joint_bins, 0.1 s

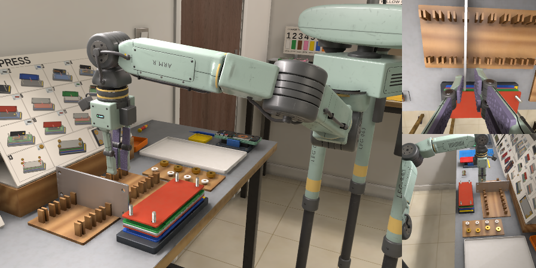R joints -28 113 86 84 65 94 2, 748 -169 982, -2 -4 -100, -86 -51 4, 18. Torso joints 617. Base. Camera 1034 572 1306, -54 -78 -31, -83 56 3

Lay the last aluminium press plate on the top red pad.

139 126 132 115 130 130 131 38 128 128 128 128
